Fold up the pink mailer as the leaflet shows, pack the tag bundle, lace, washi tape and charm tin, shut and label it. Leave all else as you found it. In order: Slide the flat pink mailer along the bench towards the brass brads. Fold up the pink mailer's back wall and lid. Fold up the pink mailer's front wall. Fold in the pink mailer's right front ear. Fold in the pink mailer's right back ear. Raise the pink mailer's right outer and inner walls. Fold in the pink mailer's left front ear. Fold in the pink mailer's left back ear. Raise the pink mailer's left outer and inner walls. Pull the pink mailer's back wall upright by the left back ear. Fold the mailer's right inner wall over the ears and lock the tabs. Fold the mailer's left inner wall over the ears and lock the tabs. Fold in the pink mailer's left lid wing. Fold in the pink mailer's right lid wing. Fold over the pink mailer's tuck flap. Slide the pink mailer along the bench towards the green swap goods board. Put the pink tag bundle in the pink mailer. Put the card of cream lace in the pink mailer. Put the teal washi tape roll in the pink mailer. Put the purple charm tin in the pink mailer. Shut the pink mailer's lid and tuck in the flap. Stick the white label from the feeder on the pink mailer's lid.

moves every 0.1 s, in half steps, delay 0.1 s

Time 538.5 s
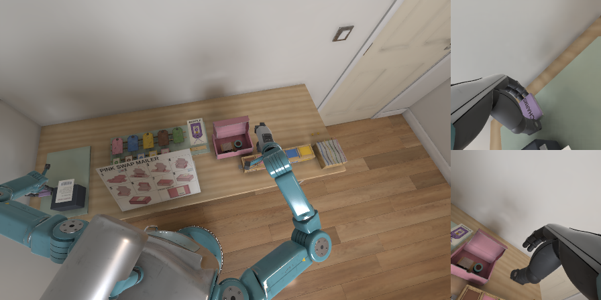C566 R534683344499595531497469595055t515512624i521582625m504582626e569679251 L270772315500600500599500517055t515489624i521419625m504419625e317668278

R502504495498500501500t500495500i500505500m500505500 L500472500
R505508487496502500500t500489500i500511500m500510500 L501442502
R512510477494502500500t500484500i500515500m500515500 L504414516500504500500e488456455
R514512472491502499500t500484500i500517500m500517500 L514404533500510500500e491458458
R514512472491502499500t500485498i500513499m500515499 L524412557502518499500e495472472
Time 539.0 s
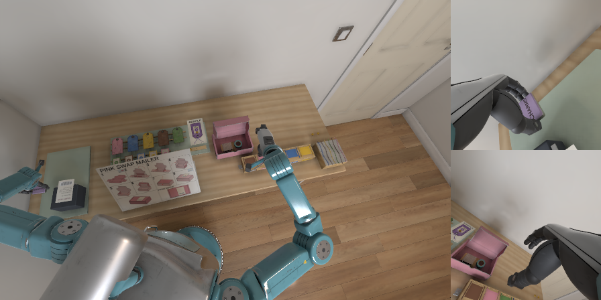C566 R536684341499596528498472596080t515499625i521595625m504594626e570679249 L271759317500600500599500515055t515489624i521419625m504419625e316661273

R512514473491502499500i500508498 L531426578500524500500
R514514472492502501500 L534432590500526500500
R514512470492502501500i500502499m500501500 L534436590499526498500
R515512470491502499500 L536436589500526500500
R514514470489502500500 L537436588500526500500
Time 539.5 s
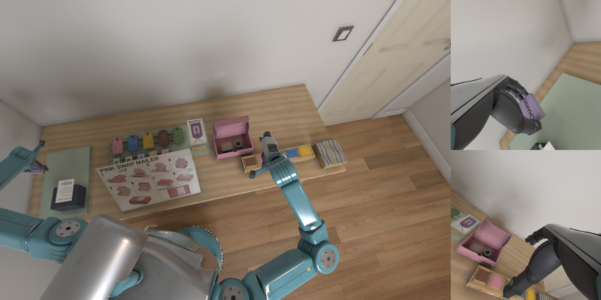C566 R540688333500598520500480598096t515488623i521602625m504606625e572678244 L279739337500600500600500494055t515489624i521419625m504419625e316658271

R514514472489502500500 L542436589502528499500
R514512472492502501500 L547440586503528501500
R515512470492502501500 L560444581503530503500
R514512470491504499500 L572450574504532505500
R514514472491504499500 L584458564504534505500
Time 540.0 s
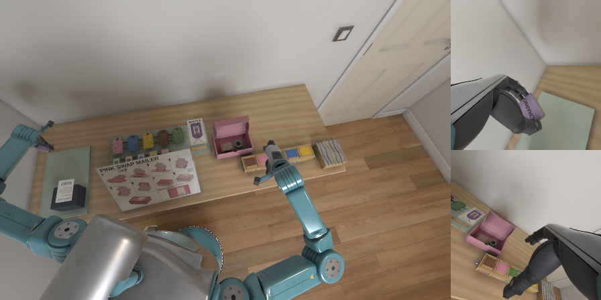C566 R543691325500599512502488599096t515487623i521601626m504606625e574678238 L292723360499600501595501468055t515489624i521419625m504419625e317662278

R514514472491502499500 L594466558505534507500
R514512470491502499500 L600472551507534506500
R514512470492502501500 L606476544507532506500
R514512470492502501500 L607480542507532506500
R514514472489502500500 L607480542508532508500
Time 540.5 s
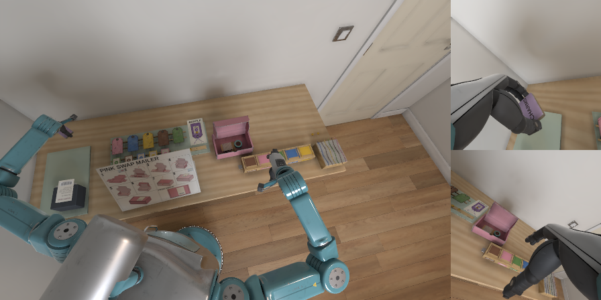C566 R547695317500600505505495600096t515487623i521601626m504606625e576677232 L317715374494600507581509442055t515489624i521419625m504419625e320665284

R514514472489502500500 L607480542508534508500
R514514470492502501500 L608480539508534508500
R514512470492502501500 L607480537507534506500
R515512470491502499500 L608480535507534506500
R514514472491502499500 L611484527507532506500e528512540
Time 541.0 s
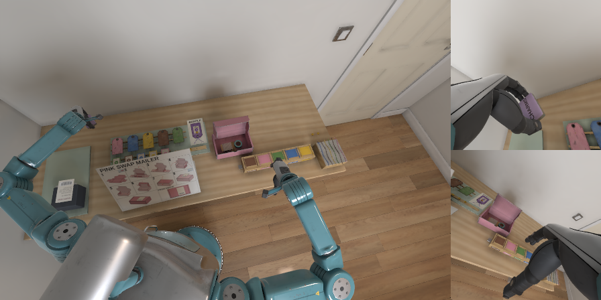C566 R551698309499600496506504600096t515487623i521601626m504606625e577676226 L346710385491598516558518421055t515489624i521419625m504419625e325670293

R514514472491502499500 L614486517507532506500
R511510476492502501500 L614486508506532504500
R509506481494502500500 L614490497503532503500
R504504490 L612492487503530503500
L613494478503528501500
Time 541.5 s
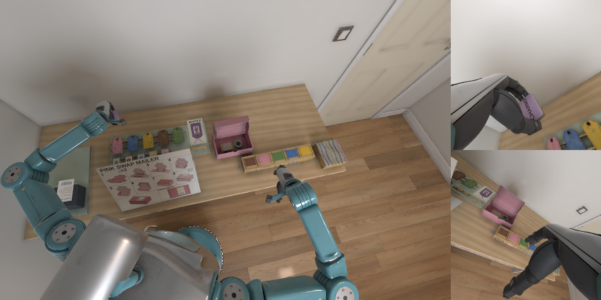C566 R554701303499599490508510599096t515487623i521601626m504606625e578674220 L375706387492597523532525409055t515489624i521419625m504419625e332674303

L610496468503526501500
L609500460500526500500e529506527
L607502455500524500500
L603502452500524500500
L603504452500524500500
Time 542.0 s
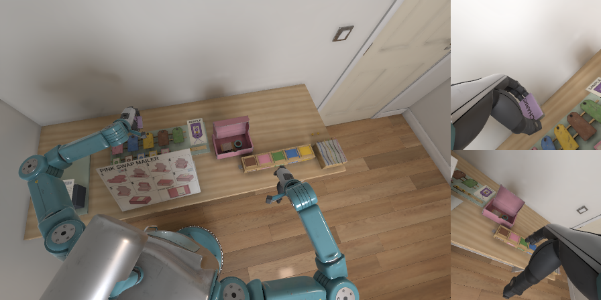C566 R554701303499599490508510599096t515487623i521601626m504606625e578674220 L404706378497596526510527404055t515489624i521419625m504419625e341677311

L603504452497524499500
L605502451497524499500e556510535
L605500451500524500500e562508534
L605500451500522500500e566510533
L605502451500524500500e571512529
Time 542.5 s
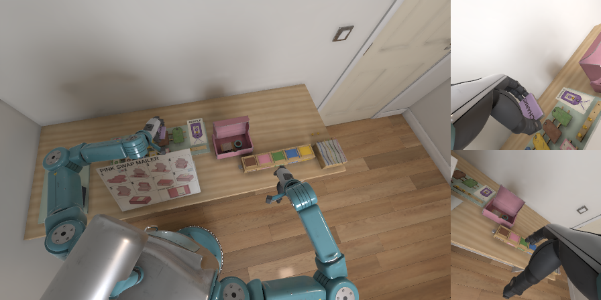C566 R554701303499599490508510599096t515487623i521601626m504606625e578675220 L432706365503597526489526404055t515489624i521419625m504419625e354681320

L603502452500524500500e574510525
L603502452499524498500e577508522
L603502452499524498500
L603502452500524500500
L605500451500524500500
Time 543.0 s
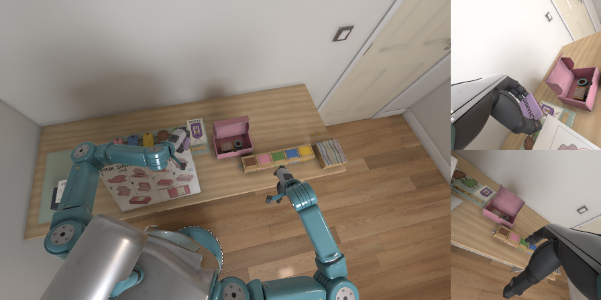C566 R554701303499599490508510599096t515487623i521601626m504606625e578674220 L460707352508597524469526408055t515489624i521419625m504419625e374683326

L601502451500522500500e583500506
L587502459500520500500e571494503
L567500469499516498500
R500500500 L538500482
hold
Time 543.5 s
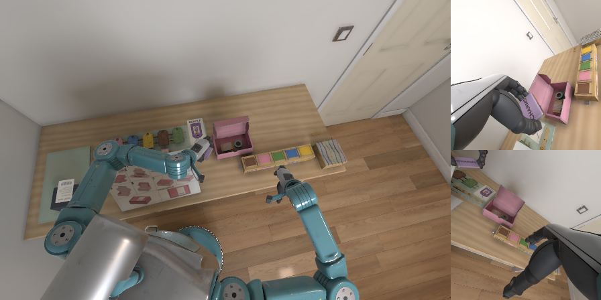C566 R554701303499599490508510599096t515487623i521602626m504606625e578674220 L482707342512597522454526415055t515489624i521419625m504419625e394683327

hold
hold
hold
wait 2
R501500497
hold
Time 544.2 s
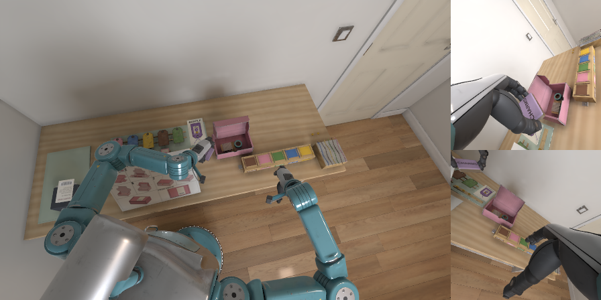C566 R554701303499599490508510599096t515487623i521602625m504606625e578674220 L483707342513597522454526415055t515489624i521419625m504419625e395684327

R500498500
hold
hold
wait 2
B500496504
B501488512
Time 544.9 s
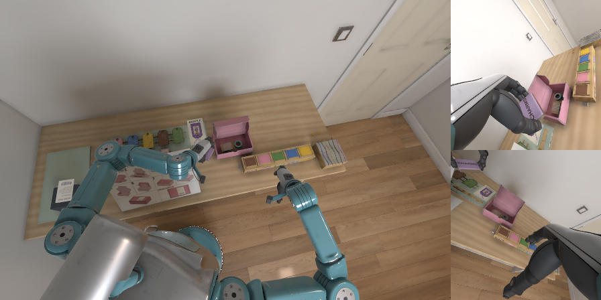C566 R554701302499599490508510599096t515487623i521602625m504606625e578674220 L483707342513597522454526415055t515489624i521419625m504419625e395684327

B502479523
B504471532
B505463540
B506455548
L502500499501500502500 B506449556
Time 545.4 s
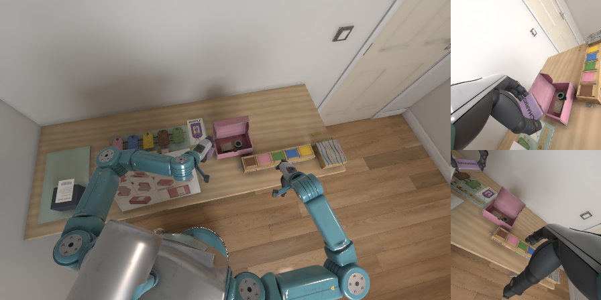C566 R558701310500599490499510599096t515487623i521602625m504606625e590674230 L483707342511597523462526411055t515489624i521419625m504419625e398684320

R504502499 B508443562
B509439567
B510435571
B510433574
B511432575
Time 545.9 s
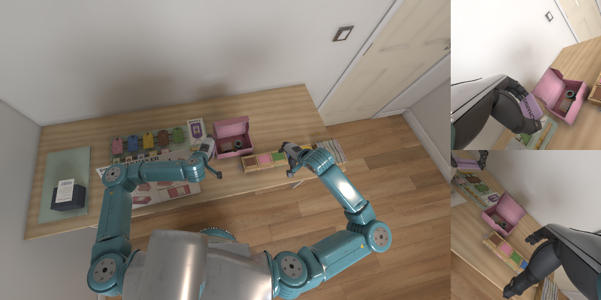C566 R566701331503599490475510596096t515487623i521602625m504606625e616674261 L486707345504597525484526405055t515489624i521419625m504419625e408684303

B511431576
B510432575
B510434573
B509437569
B509441564
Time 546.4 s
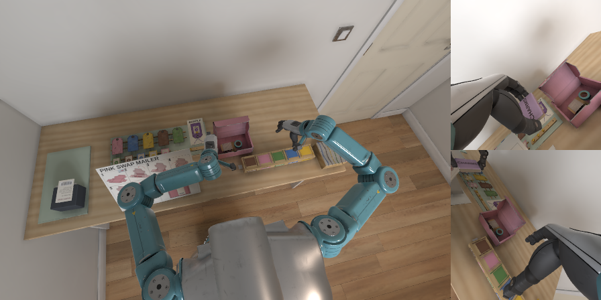C566 R569701358505599491449511585096t515487623i521602625m504606625e637674305 L488707348497597526511526404055t515489624i521419625m504419625e425684286

B508447558
B506453552
B505460544
B504468536
B503476527
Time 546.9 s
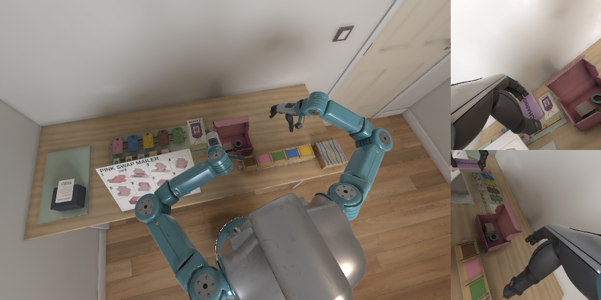C566 R566701378507599492432511573096t515487623i521602625m504606625e643674340 L489707352491597524531526409055t515489624i521419625m504419625e441684277

B501484518
B500492508
hold
hold
hold
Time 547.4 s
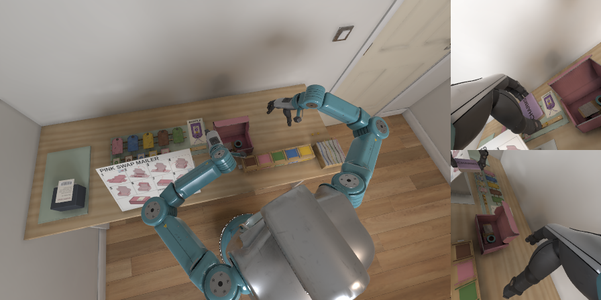C566 R564701383508599493428510569096t515487623i521602625m504606625e644674350 L489707352490597524537526411055t515489624i521419625m504419625e445683276

hold
hold
hold
hold
hold
R500504500 L500504500e503514499
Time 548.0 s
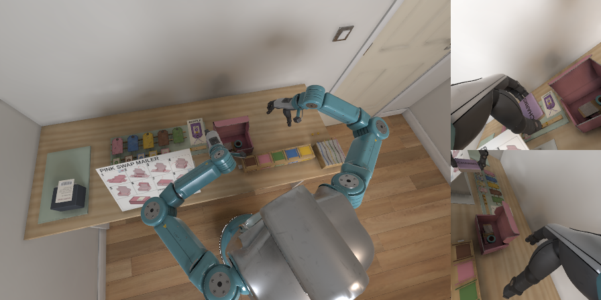C566 R564701383508599493428510569096t515487623i521603625m504606625e644674350 L489707352490597524537526411055t515489624i521419625m504419625e445683276

R500514500e496520503 L500514500e508542502
R500530500e495540504 L500528500e512568504
R499544502e495552504 L499544502e515584506
R499552502e498554504 L499552502e516590504
R500556500e499554502 L500558500500500500500e515590501
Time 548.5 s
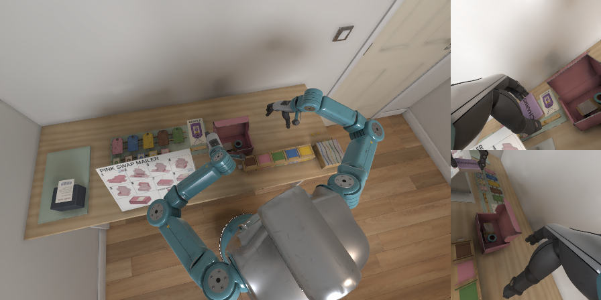C566 R564707383508599493428510569096t515487623i521603625m504606625e643681350 L489713352490597524537525411055t515489624i521419625m504419625e447696276

R500550500e501550503 L500552500e512578504
R500544500e499546506 L500544500e510568507
R500544500498500499500e499546506 L500544500e510568507
R500546500e500546504 L502544501e511568508
R500542500e500546504 L500542500e511564508
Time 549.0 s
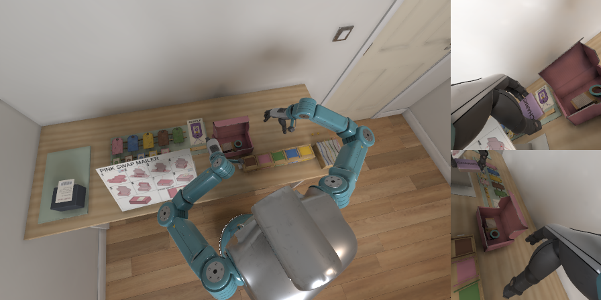C566 R564720383508599492428511569096t515487623i521603625m504606625e643694351 L489727352490597524537525411055t515489624i521419625m504419625e450717277

R500540500e500544504 L500540500e509562509
R500540500e500542504 L500540500e510564510
R500542500e502544505 L500542500e513566509
R500542500e503544504 L500542500e516568508
R501538498e503542504 L500536500e518566512
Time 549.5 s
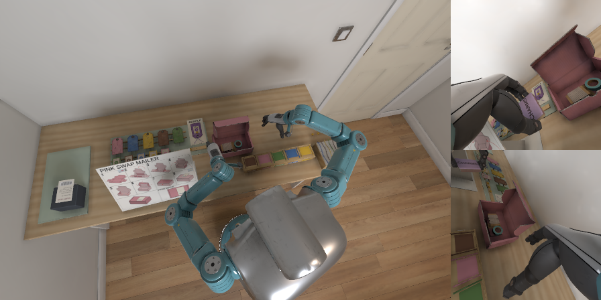C566 R564731383508599492428511568096t515487623i521603625m504606625e643706353 L489738352490597523537525410055t515489624i521419625m504419625e453734279

R501526498502500501500e499540506 L503526499e520562518
R501512498e499526506 Le521546511
hold
L501498498
hold
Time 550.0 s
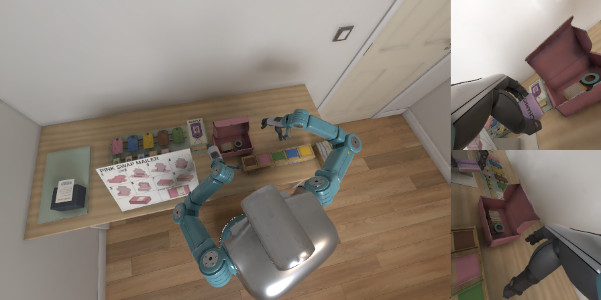C566 R564737383507599493428510569096t515487623i521603625m504606625e643714354 L489743352490597524537526411055t515489624i521419625m504419625e458747282

hold
hold
hold
E499500
E488499
E466498
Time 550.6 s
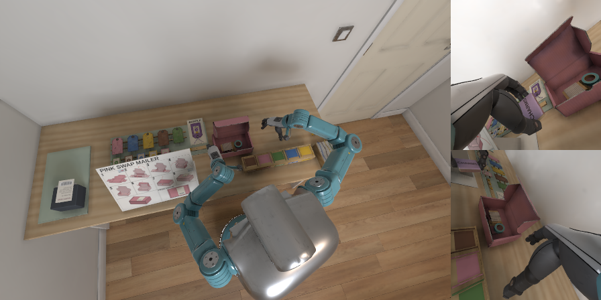C566 R564737383508599493428510569096t515487623i521604625m504606625e644714354 L489743352490597524537525411055t515489624i521419625m504419625e457747282

E438496
E408495
E382494
E360493
E344492
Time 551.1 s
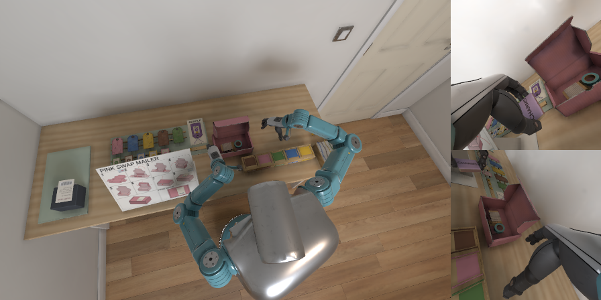C566 R564737383508599493428510569096t515487623i521604625m504606625e644714354 L489743352490597524537525411055t515489624i521419625m504419625e457747282

E335492
E333492
E338492
E350492
E368493
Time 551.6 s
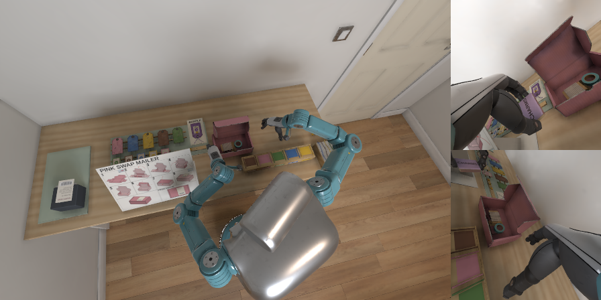C566 R564737383508599493428510569096t515487623i521604625m504606625e644714354 L489743352490597524537525411055t515489624i521419625m504419625e457747282

E393494
E422496
E453498
hold
hold
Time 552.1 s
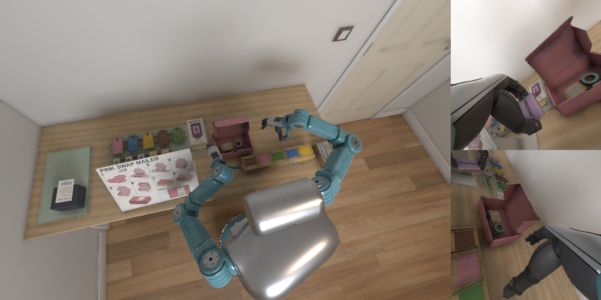C566 R564737383508599493428510569096t515487623i521604625m504606625e644714354 L489743352490597524537525411055t515489624i521419625m504419625e457747282

hold
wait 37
L501502502
L514512520496504499500e499488510
L527524542490506498500e496468524
L538538563484510496500e499450537
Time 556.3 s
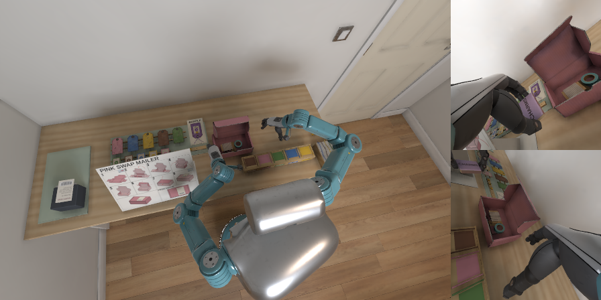C566 R564737383508599493428510569096t515487623i521604625m504606625e644714354 L490744354491597523536525410055t515489624i521419625m504419625e458746282

L544546577481512493500e514452543
L549550583481514493500e538468545
L551554583481514493500e548468545
L548558578483512494500e545456544
L540562570485510494500e537448540
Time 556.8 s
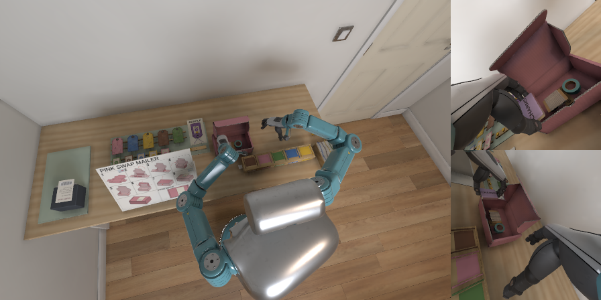C566 R564737383508599493428510569096t515487623i521604625m504606625e643714354 L502756372497600507527508404055t515489624i521419625m504419625e464735294

L523572549e523466524
L505576528499504498500e508488508
L499558512e500498500
L499534504e498498500
L500518500e496496501
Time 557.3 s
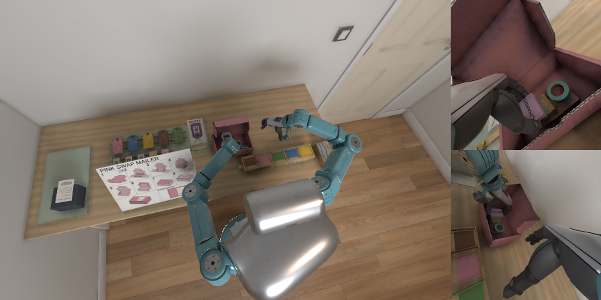C566 R564737383508599493428510569096t515487623i521604625m504606625e644714354 L507774383499600500522500402055t515489624i521419625m504419625e470728299

L500512500e496494501
hold
hold
hold
hold
hold
